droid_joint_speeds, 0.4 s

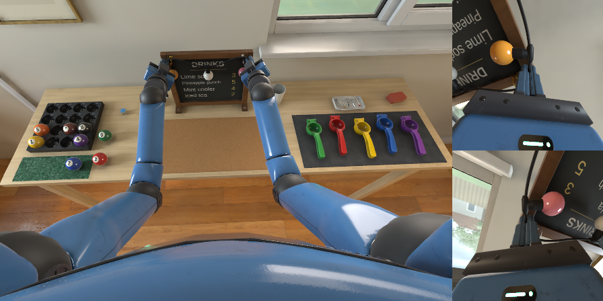R joints -9 25 80 -11 -27 -24, 795 -127 288, 98 6 -21, -17 82 -55, 4. L joints -1 24 81 0 -27 -34, 794 208 289, 98 -1 -21, 12 83 55, 4. Torso joints 766. Camera 96 -3 850, 48 -2 -88, -4 -100 0

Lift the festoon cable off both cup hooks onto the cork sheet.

[-0.04, -0.23, 0.49, 0.02, -0.27, -0.01, 1.00, -0.01, -0.23, 0.48, -0.02, -0.25, 0.02, 1.00, 0.000]
